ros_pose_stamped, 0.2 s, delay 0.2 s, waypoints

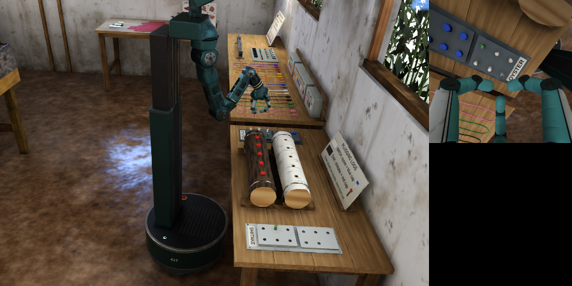R 352 217 160, 0 0 -100, -99 -14 0, 26, tips 0 -22 136, 19 11 136, -19 11 136. Base. Camera 475 -1667 1063, -16 84 -51, 98 22 5
pose: {position: {x: 0.3522, y: 0.2173, z: 0.1597}, orientation: {x: 0.755, y: -0.656, z: 0.001, w: 0.001}}
gripper: {position: 0.0264}
thumb: {thumb_x: 0.0000, thumb_y: -0.0216, thumb_z: 0.1365}
index: {index_x: 0.0187, index_y: 0.0108, index_z: 0.1364}
middle: {middle_x: -0.0186, middle_y: 0.0107, middle_z: 0.1362}
base: {forward: 0.0000, left: 0.0000, turn_left: 0.000}

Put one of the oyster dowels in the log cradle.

pose: {position: {x: 0.3448, y: 0.2206, z: 0.1281}, orientation: {x: 0.707, y: -0.707, z: 0.001, w: 0.001}}
thumb: {thumb_x: 0.0000, thumb_y: -0.0219, thumb_z: 0.1356}
index: {index_x: 0.0184, index_y: 0.0106, index_z: 0.1357}
middle: {middle_x: -0.0194, middle_y: 0.0106, middle_z: 0.1365}
base: {forward: 0.0000, left: 0.0000, turn_left: 0.001}
